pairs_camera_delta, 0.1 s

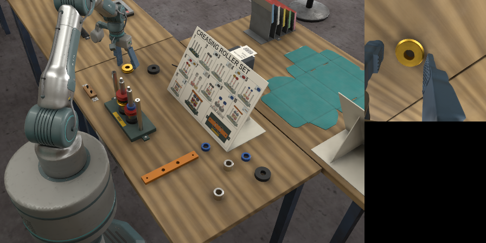R -278 -267 1773, 0 71 71, -89 -32 33, 71. Base. Camera 1111, 0 -70 -71

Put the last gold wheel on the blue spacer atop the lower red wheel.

position x=+0 y=+11 z=+11 rotation rx=+0.1 ry=+0.0 rz=+0.0 | base forward=+0 left=+0 turn_left=+0.0
